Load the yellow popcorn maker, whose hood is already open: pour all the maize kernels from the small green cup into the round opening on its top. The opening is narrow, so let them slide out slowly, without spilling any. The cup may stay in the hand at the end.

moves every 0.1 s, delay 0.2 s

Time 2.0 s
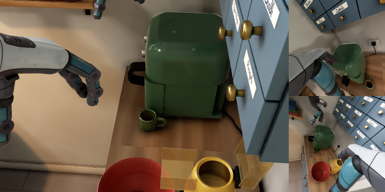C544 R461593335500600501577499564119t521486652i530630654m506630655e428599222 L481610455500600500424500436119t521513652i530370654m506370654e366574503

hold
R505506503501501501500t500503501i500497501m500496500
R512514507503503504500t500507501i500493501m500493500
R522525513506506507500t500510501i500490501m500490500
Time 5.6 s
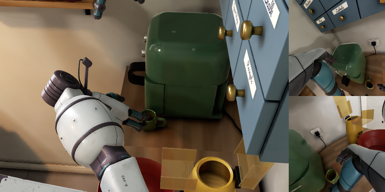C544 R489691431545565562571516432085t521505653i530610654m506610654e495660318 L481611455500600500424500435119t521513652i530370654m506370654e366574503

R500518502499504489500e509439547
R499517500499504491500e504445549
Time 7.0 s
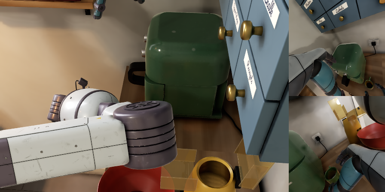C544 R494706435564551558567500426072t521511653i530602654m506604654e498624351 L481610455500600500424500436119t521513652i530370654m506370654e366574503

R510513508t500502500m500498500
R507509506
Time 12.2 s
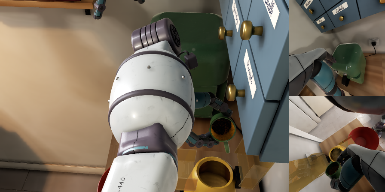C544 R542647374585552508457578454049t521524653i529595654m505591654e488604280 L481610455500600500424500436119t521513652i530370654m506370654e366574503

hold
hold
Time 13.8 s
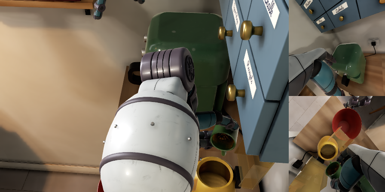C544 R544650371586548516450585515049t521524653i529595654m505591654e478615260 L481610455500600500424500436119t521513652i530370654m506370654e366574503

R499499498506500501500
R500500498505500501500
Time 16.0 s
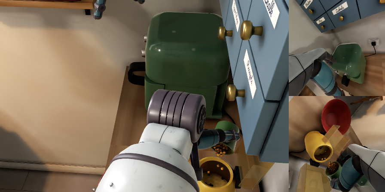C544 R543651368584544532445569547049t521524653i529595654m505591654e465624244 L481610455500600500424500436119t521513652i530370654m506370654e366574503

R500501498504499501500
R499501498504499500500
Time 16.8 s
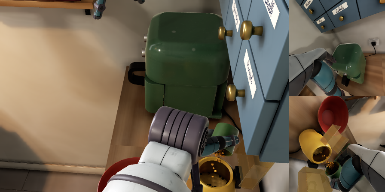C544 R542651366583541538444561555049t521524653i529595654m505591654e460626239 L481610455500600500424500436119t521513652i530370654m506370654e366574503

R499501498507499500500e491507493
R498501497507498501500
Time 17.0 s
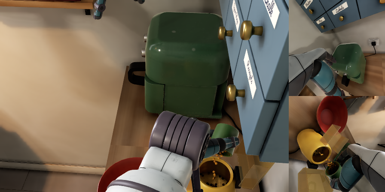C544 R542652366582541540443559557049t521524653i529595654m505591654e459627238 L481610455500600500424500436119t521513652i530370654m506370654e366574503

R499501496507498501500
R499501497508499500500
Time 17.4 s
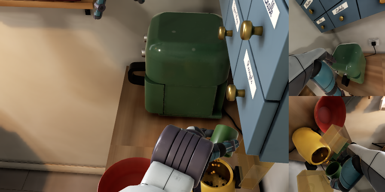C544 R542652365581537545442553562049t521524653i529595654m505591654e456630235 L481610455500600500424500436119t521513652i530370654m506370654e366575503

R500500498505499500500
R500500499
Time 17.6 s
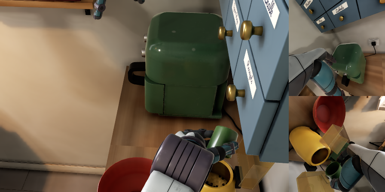C544 R542652365581534547442549564049t521524653i529595654m505591654e453631233 L481610455500600500424500436119t521513652i530370654m506370654e366575503

hold
hold
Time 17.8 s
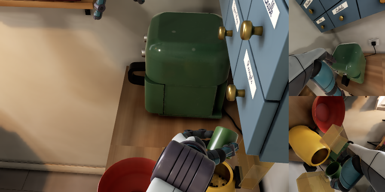C544 R542652364581533549441547566049t521524653i529595654m505591654e452632232 L481611455500600500424500435119t521513652i530370654m506370654e366575503

hold
hold
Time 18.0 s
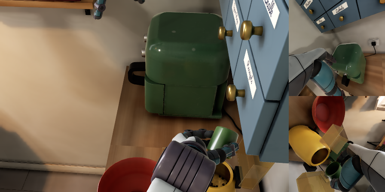C544 R542653364581533549441547566049t521524653i529595654m505591654e452632232 L481610455500600500424500436119t521513652i530370654m506370654e366575503

R500499501496501500500
R501497503491501499500
R501495507486502499500
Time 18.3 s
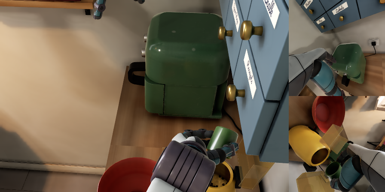C544 R542652364581533549441547566049t521524653i529595654m505591654e452632232 L481610455500600500424500436119t521513652i530370654m506370654e366575503

R502495508482503499500
R502495509480503498500
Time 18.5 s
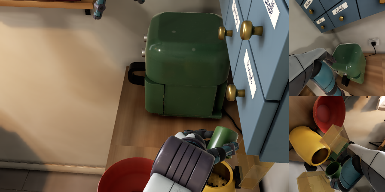C544 R542652365581535546442551563049t521524653i529595654m505591654e454631234 L481610455500600500424500436119t521513652i530370654m506370654e366575503

R502495508479502497500
R502496508479501497500e527481527
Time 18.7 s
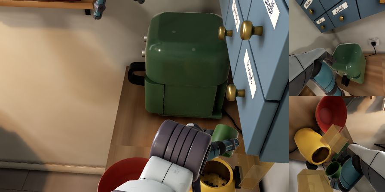C544 R542651366582540541443559558049t521524653i529595654m505591654e458629237 L481610455500600500424500436119t521513652i530370654m506370654e366575503

R502496507479500497500e527480528
R501496507480500496500e525481529
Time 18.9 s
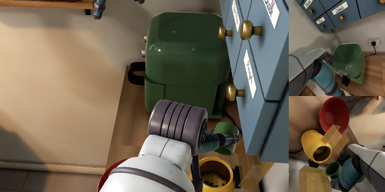C544 R543651367583544534445567549049t521524653i529595654m505591654e464626242 L481610455500600500424500436119t521513652i530370654m506370654e366575503

R500498507479499496500e524484529
R501497508480499496500e523484530
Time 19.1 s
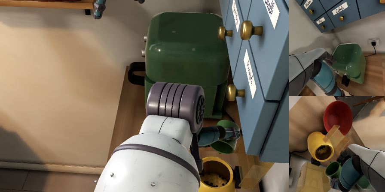C544 R543650368584546528446575539049t521524653i529595654m505591654e469622247 L481610455501600500424501436119t521513652i530370654m506370654e366574503

R501496508480498496500e521482530
R500496508480497496500e519482530 Le500499499
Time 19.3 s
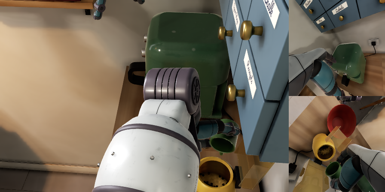C544 R543650369585547522448581527049t521524653i529595654m505591654e473619253 L480611455500600500424500436119t521513652i530370654m506370654e366574503

R499495508480495497500
R498495509480494498500
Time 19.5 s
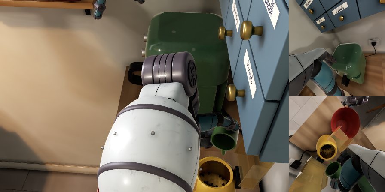C544 R544649371586548517450585515049t521524653i529595654m505591654e477615259 L481611455500600500424500436119t521513652i530370654m506370654e366574503

R498493511480493498500
R498495512481493498500
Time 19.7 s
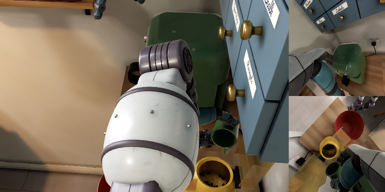C544 R544648372587548514451587501049t521524653i529595654m505591654e481612264 L481611455500600500424500435119t521513652i530370654m506370654e366574503

R497495512481492499500
R496494512481491500500
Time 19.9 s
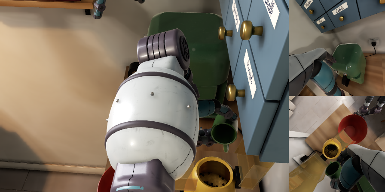C544 R543647374587548512453587487049t521524653i529595654m505591654e484609270 L481610455500600500424501436119t521513652i530370654m506370654e365574503

R496493513482491500500
R497494513482491499500
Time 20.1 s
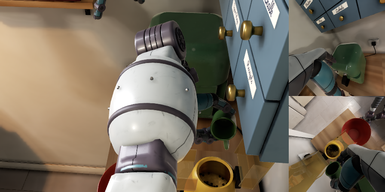C544 R543646376586549510455585473049t521524653i529595654m505591654e487607276 L481610455500600500424500436119t521513652i530370654m506370654e366574503

R498495513482490498500e507484527
R499497513482489498500
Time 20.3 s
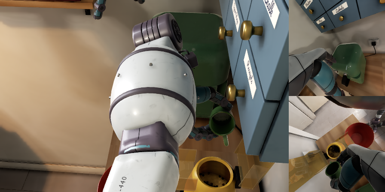C544 R542645379586551510457581460049t521524653i529595654m505591654e489604282 L481610455500600500424500436119t521513652i530370654m506370654e366574503

R500498513483489498500
R500500513483490498500e503481526
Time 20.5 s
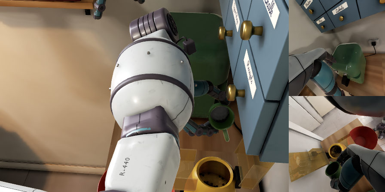C544 R542644381585551509461575447049t521524653i529595654m505591654e490601287 L481610455500600500424500436119t521513652i530370654m506370654e366574503

R500499513483490498500e501476527
R500497513483490497500e501480525
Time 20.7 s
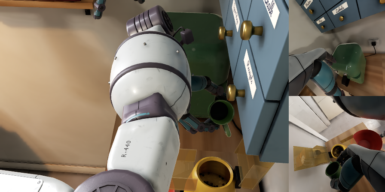C544 R542643384585551510466568435049t521524653i529595654m505591654e491599292 L481610455500600500424500436119t521513652i530370654m506370654e365574503

R499498513483490498500e502487523
R499500512483489498500
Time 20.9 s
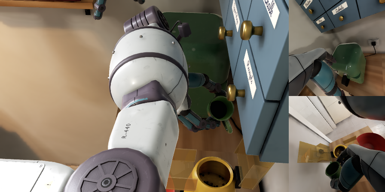C544 R542643387585552510472560425049t521524653i529595654m505591654e492594297 L481611455500600500424500436119t521513652i530370654m506370654e366574503

R500500511483489498500
R501499511483489497500
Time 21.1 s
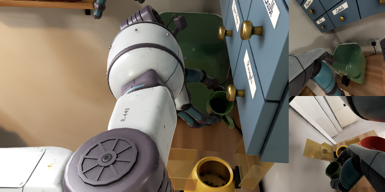C544 R542643389585551510479551417049t521524653i529595654m505591654e492591302 L481610455500600500424500436119t521513652i530370654m506370654e365574503

R500500510483490497500
R499500508483490497500
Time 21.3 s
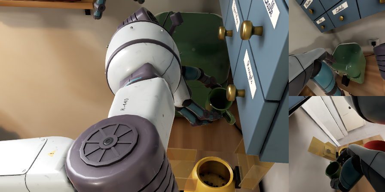C544 R542643392585552511487541410049t521524653i529595654m505591654e492589306 L481610455500600500424500436119t521513652i530370654m506370654e365574503

R499500507483490498500
R499499504484490498500
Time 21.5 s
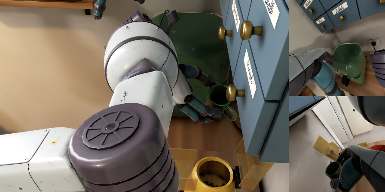C544 R542643394585551511494529405049t521524653i529595654m505591654e492588309 L481610455500600500424500436119t521513652i530370654m506370654e366574503

R500499503486491498500
R500500501489493498500
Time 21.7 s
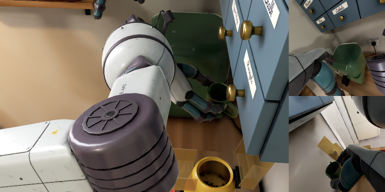C544 R542643395585552510501518402049t521524653i529595654m505591654e492586312 L481610455500600500424500436119t521513652i530370654m506370654e365574503

R500500501492495499500
hold
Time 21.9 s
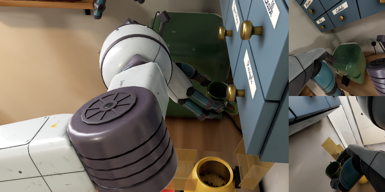C544 R542643396585552511508507401049t521524653i529594654m505591654e492585314 L481610455500600500424500436119t521513652i530370654m506370654e365574503

hold
hold
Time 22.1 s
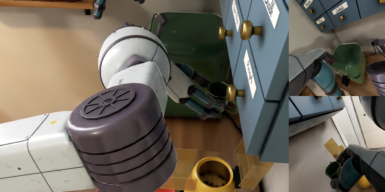C544 R542643396585552511512501401049t521524653i529594654m505591654e492584314 L481610455500600500424500436119t521513652i530370654m506370654e365574503

hold
hold
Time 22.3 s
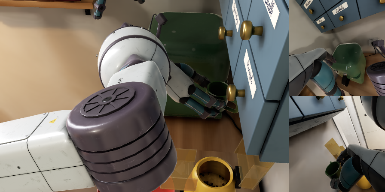C544 R542643396585552511513500401049t521524653i529594654m505591654e492584314 L481610455500600500424500436119t521513652i530370654m506370654e365574503

hold
hold
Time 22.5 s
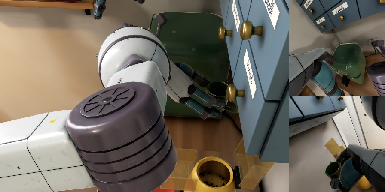C544 R542643396585552511512500401049t521524653i529594654m505591654e492584314 L481610455500600500424500436119t521513652i530370654m506370654e365574503

hold
hold
